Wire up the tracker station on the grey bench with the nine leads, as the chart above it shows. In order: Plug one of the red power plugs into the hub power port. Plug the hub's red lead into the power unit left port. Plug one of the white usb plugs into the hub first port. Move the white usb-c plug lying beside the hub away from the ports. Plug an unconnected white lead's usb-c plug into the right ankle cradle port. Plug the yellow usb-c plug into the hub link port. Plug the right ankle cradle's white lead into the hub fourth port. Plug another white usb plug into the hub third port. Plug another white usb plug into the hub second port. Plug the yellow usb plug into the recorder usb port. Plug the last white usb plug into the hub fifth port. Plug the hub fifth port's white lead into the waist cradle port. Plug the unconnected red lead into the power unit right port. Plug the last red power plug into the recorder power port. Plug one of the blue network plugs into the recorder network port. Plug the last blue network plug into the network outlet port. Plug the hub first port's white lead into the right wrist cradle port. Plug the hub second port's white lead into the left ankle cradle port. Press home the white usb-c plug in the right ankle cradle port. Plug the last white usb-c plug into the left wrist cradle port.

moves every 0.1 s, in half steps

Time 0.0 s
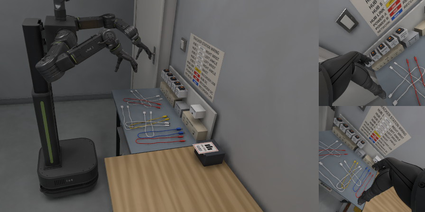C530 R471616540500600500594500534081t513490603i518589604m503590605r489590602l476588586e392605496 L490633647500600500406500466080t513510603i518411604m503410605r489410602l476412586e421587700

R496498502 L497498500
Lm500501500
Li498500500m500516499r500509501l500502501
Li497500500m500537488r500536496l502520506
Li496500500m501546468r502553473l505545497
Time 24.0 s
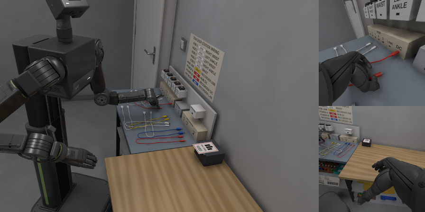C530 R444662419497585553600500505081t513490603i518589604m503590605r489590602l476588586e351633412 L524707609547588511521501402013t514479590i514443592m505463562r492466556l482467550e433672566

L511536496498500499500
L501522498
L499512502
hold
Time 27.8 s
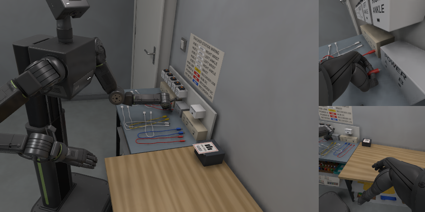C530 R445662419497585553600500505081t513490603i518589604m503590605r489590602l476588586e351633412 L545707601546588514529500404001t515472590i516454591m506462552r492464547l482465543e456666562

Lt502486492i503513491
Lt502491496i502509495
Lt501492496i501507496
hold
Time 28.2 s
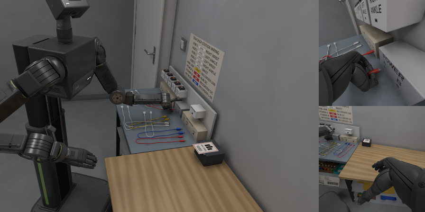C530 R444662419497585553600500505081t513490603i518589604m503590605r489590602l476588586e351633412 L546708601546588514529500404001t515472590i516454592m506462552r492464547l482465543e457665562

hold
L500500503500492500500
L503500502499484502500
L506500505
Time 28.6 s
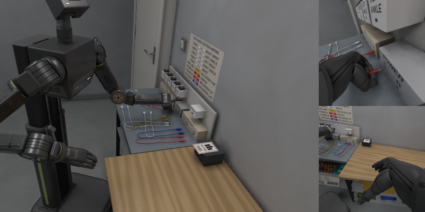C530 R444662419497585553600500505081t513490603i518589604m503590605r489590602l476588586e351633412 L546708602545588516533500406001t515472590i516454592m506462552r492464547l482465543e459664562

L509498504499490502500
L509498504
L508498503
L506500505
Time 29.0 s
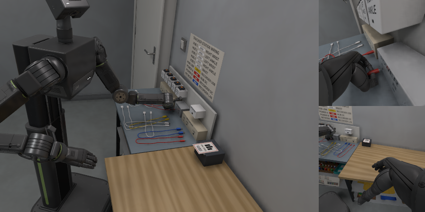C530 R444662419497585553600500505081t513490603i518589604m503590605r489590602l476588586e351633412 L548708602544588517536500407001t515472590i516454592m506462552r492464547l482465543e462663561

L506500505
hold
hold
L502498501
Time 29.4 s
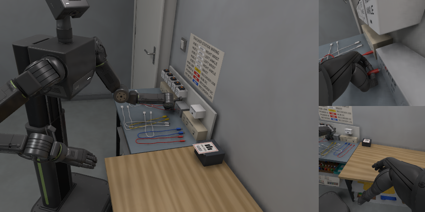C530 R444662419497585553600500505081t513490603i518589604m503590605r489590602l476588586e351633412 L548708602544588517536500407001t514472590i516454592m506462552r492464547l482465543e463662562

Lt502490495i502509494
Lt502488494i502511493
Lt503487493i503513492
Lt503483490i503516489m500500501
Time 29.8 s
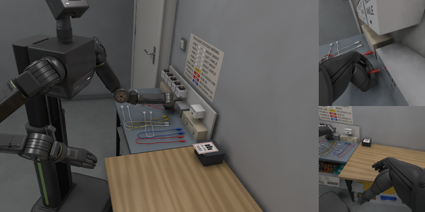C530 R444662419497585553600500505081t513490603i518589604m503590605r489590602l476588586e351633412 L548708602544588517536500407001t514472590i516454591m506462552r492464547l482465543e463662562

L504498501500496500500t504477484i504521482
L507496500500492500500t504476483i505521482
L512496501500486500500t505475483i506522481
L514496501500484500500
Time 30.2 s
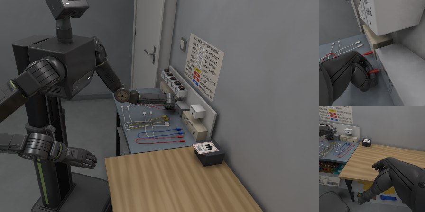C530 R444662419497585553600500505081t513490603i518589604m503590605r489590602l476588586e351633412 L549707602543588519540500408000t514471590i516454592m506462553r492464547l482465543e465661561

L518496503500482500500i506523481
L521498506500482500500
L524498508500484500500
L526498509500488500500t506475482i506524479
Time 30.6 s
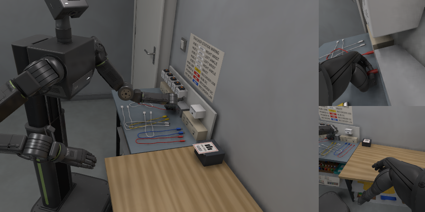C530 R444662419498585553600500505081t513490603i518589604m503590605r489590602l476588586e351633412 L550707602541588523548500413000t511470590i515453592m506462553r492464547l482465543e470657561

hold
hold
hold
hold
hold
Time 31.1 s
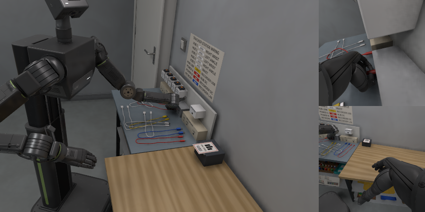C530 R444662419498585553600500505081t513490603i518589604m503590605r489590602l476588586e351633412 L552707603541588524550500414000t509469589i515453592m506462553r492464547l482465543e473655561

hold
L503498502500510500500
L497500500500518500500
L494498501500522500500
L493498500500520500500
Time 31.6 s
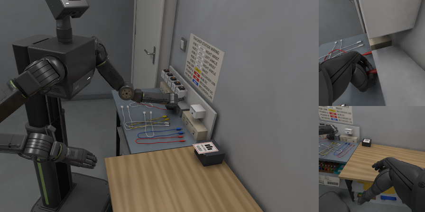C530 R444662419497585553600500505081t513490603i518589604m503590605r489590602l476588586e351633412 L552707603542588521545500411000t510469590i516453592m506462553r492464547l482465543e470657561

L494498498500514500500
L496498499
hold
hold
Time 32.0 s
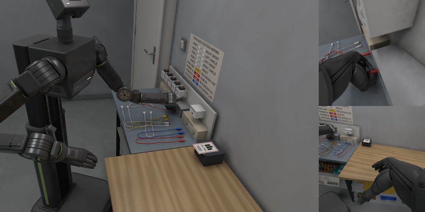C530 R445662419497585553600500505081t513490603i518589604m503590605r489590602l476588586e351633412 L551707603543588519539500408000t511469590i516453592m506462553r492464547l482465543e467659562

hold
Lt503486492i503515491
L498498499t499500500i500501500
Lt500501500i500499500
L500500500t500502500i500499500
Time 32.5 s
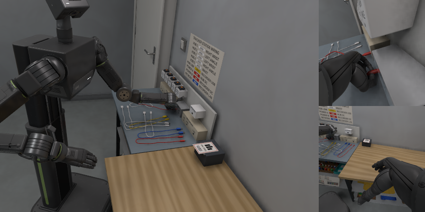C530 R444662419497585553600500505081t513490603i518589604m503590605r489590602l476588586e351633412 L551707603543588519539500408002t511471591i515451593m506462553r492464547l482465543e467659562

Lt500502499i500499499
Lt500503499i500498499
Lt501507500i499492499m500501503r500501503l500502502
Lt502505501i499492499m500500505l500501502
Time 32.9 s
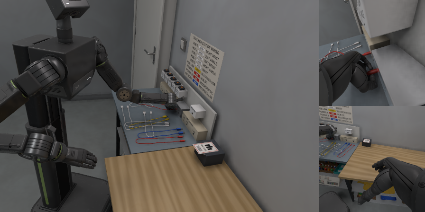C530 R444662419497585553600500505081t513490603i518589604m503590605r489590602l476588586e351633412 L551707603543588519539500408007t511475590i515448592m506463554r492464547l482465543e467659562

Lt502502500i499495499m500500505r500501506l500502505
Lt502500500i500499500m500500505r500501504l500500503
Li500501500m500501504r500500503l500500502
Lm500501503r500500502l501500501
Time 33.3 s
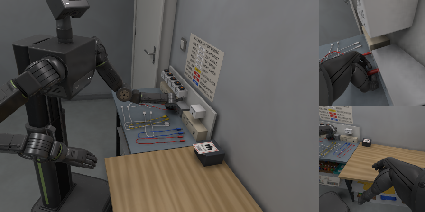C530 R444662419497585553600500505081t513490603i518589604m503590605r489590602l476588586e351633412 L551707603543588519539500408011t514477590i514444591m506464561r492466553l482467548e467659562

hold
Ll500500501
L497496500r500500501l500500501
L493490500l500500501
L482476497
L470454490r500501501l500500501
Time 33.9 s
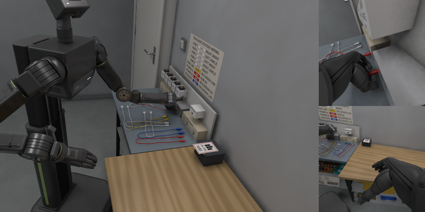C530 R445662419497585553600500505081t513490603i518589604m503590605r489590602l476588586e351633412 L550706602543588519539500408011t514477590i514444591m506464562r492466555l482467549e466660561

L450430487t500504500i500496500e453526450
L427412488e444526415
L409416514e441524418
L402436557
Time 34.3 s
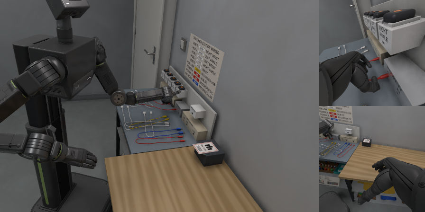C530 R444662419497585553600500505081t513490603i518589604m503590605r489590602l476588586e351633412 L544696600544588518538499408016t514480590i514440591m506464562r492467556l482467550e458664552

L407464598e448524513
L418486626e456522549
L428498639501494498500e474514551
L434504641501492498500e486508549
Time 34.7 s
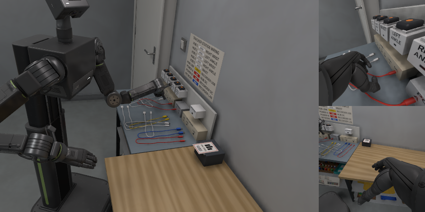C530 R444662419497585553600500505081t513490603i518589604m503590605r489590602l476588586e351633412 L530690614544588518539500408016t514481590i514440591m506464562r492467556l482467550e451667556

L436506642501488498500e492504554
L436510642503486500500e492502564
L437514640503486500500e489502572
L438522639501488498500
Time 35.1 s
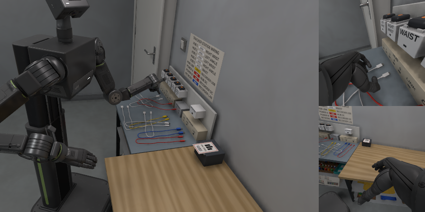C530 R444662419497585553600500505081t513490603i518589604m503590605r489590602l476588586e351633412 L519692638543588522545500411016t514481590i514440591m506464562r492467556l482467550e450668565

L448532616501490498500e483498570
L463540582e481498556
L478538546e484500535
hold
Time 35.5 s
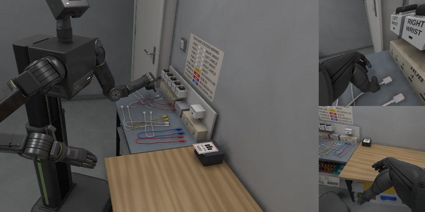C530 R444662419497585553600500505081t513490603i518589604m503590605r489590602l476588586e351633412 L513697653542587524549500413016t514481590i514440591m506464562r492467556l482467550e447668574

L494512508
hold
hold
hold
L514510501
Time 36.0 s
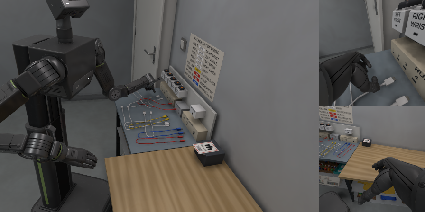C530 R444662419497585553600500505081t513490603i518589604m503590605r489590602l476588586e351633412 L512699654542587524549500413016t514481590i514440591m506464562r492467556l482467550e447668575

L530522500
L548542499500498500500
L556556499
L546558499
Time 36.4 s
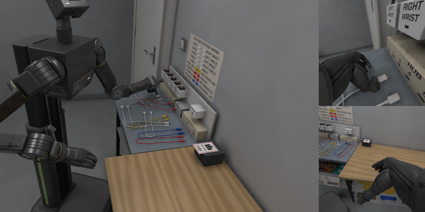C530 R444662419497585553600500505081t513490603i518589604m503590605r489590602l476588586e351633412 L517703654542587524549500413016t514481590i514440591m506464562r492467556l482467550e451666576

L528552499
L511538498
L504522498
L500510500
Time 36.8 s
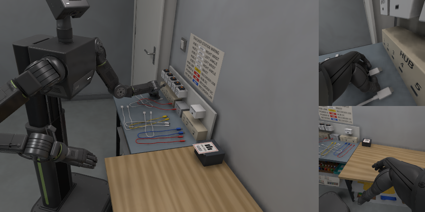C530 R445662419497585553600500505081t513490603i518589604m503590605r489590602l476588586e351633412 L522711654542587525550501413016t514481590i514440591m506464562r492467556l482467550e455664578

hold
L499502502
Lt500498500i500503500
Lt500495500i500505500
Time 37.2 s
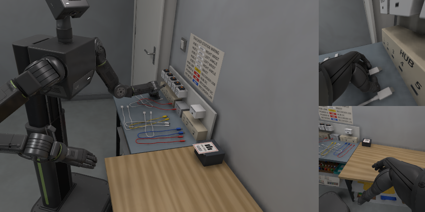C530 R444662419497585553600500505081t513490603i518589604m503590605r489590602l476588586e351633412 L522711654542587525550500413015t514480590i514442591m506464562r492467556l482467550e455664578

hold
Li500505500
Li501505500
Lt500498500
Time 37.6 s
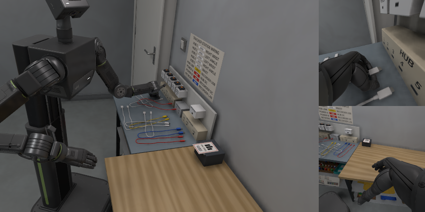C530 R444662419497585553600500505081t513490603i518589604m503590605r489590602l476588586e351633412 L522711654542587524550500413008t515476590i515448591m506464562r492467556l482467550e455664578

Lt500498500i501505500
Lt500497500i500505500
Lt500499500i500501499
Lt500495498i501505497m500500499r500500498l501500499
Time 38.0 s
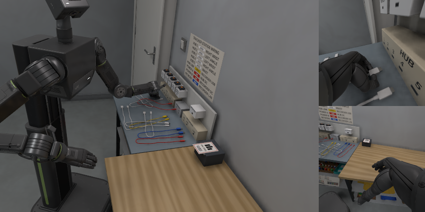C530 R444662419497585553600500505081t513490603i518589604m503590605r489590602l476588586e351633412 L522711654542587525550500413006t515476590i515450592m506464562r492467556l482467550e455664578

Lt501490496i502509495m500500497l501500498
Lt500491496i501508495r500500497
Lt500496498i501505497m500500497l500500498
Lt500497499i501504498m500500497r500500498l500500498
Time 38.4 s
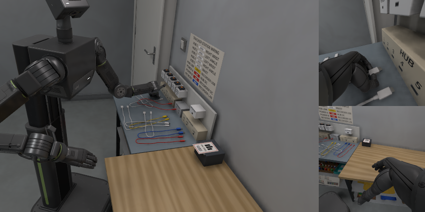C530 R444662419497585553600500505081t513490603i518589604m503590605r489590602l476588586e351633412 L522711654542587525550500413005t515475590i515450591m506464558r492467553l482467547e455664578

Lr500500498
Lm500500497r500500498l501500498
Li500504498r500500498
Lm500500498r500500498l500500498
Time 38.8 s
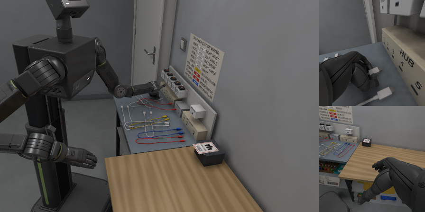C530 R444662419497585553600500505081t513490603i518589604m503590605r489590602l476588586e351633412 L522711654542587525550500413005t515475590i515450591m506464555r492467550l483467545e455664578

hold
Lt500496498i501505497m500499498r500499498l500499499
L499496502t500492497i501508496m500499499l500499499
L499488502i502509495m500499499
L498466503498502499500t501490496i502511495r500499499l500499499
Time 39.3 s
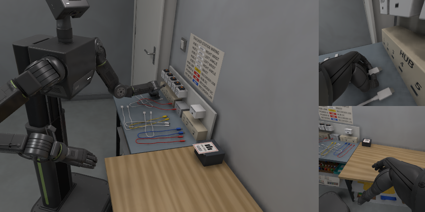C530 R445662419497585553600500505081t513490603i518589604m503590605r489590602l476588586e351633412 L522711654542587524550500413005t515474590i515450591m506462553r492466548l482466543e455664578

L494446511498506499500
L479444534500516500500
L457450560501524498500
L432462574501530498500t501489495r499499499
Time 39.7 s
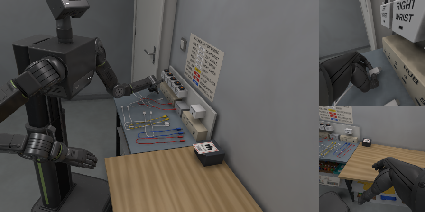C530 R445662419497585553600500505081t513490603i518589604m503590605r489590602l476588586e351633412 L519703659544587521542500409005t515475590i515450592m506462553r492465547l482465543e452665579

L415472574501532498500e410514550
L417478560501524498500
L432484544
L458488526
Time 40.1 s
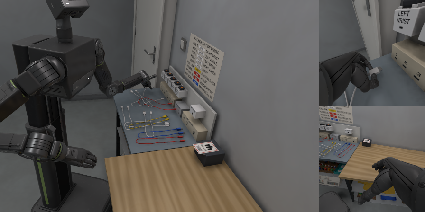C530 R444662419497585553600500505081t513490603i518589604m503590605r489590602l476588586e351633412 L507700668547587515531500405005t515475590i515450592m506462553r491464547l482465543e440667586

L478494513
hold
hold
hold
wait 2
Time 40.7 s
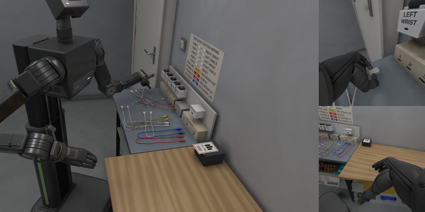C530 R444662419497585553600500505081t513490603i518589604m503590605r489590602l476588586e351633412 L505699669547587515531500405005t515475590i515450592m506462553r491464547l482465543e438667587

B499506500
B498513499
B498516499
B499510500
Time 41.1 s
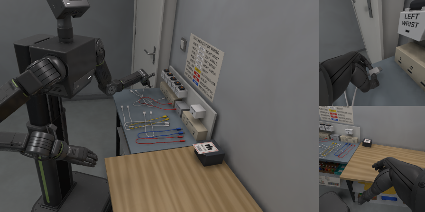C530 R444662422498585553600500504081t513490603i518589604m503590605r489590602l476588586e351633416 L506699672547587516531500405005t515475590i515450592m506462553r491464547l482465543e438667591

hold
hold
hold
hold
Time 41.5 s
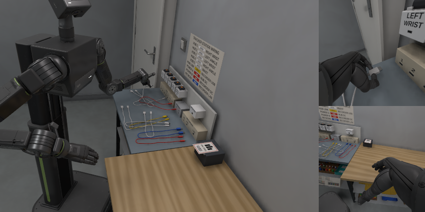C530 R445662424497585553600500504081t513490603i518589604m503590605r489590602l476588586e352633417 L506699673547587515531500405005t515475590i515450592m506462553r491464547l482465543e438667591

hold
hold
hold
hold
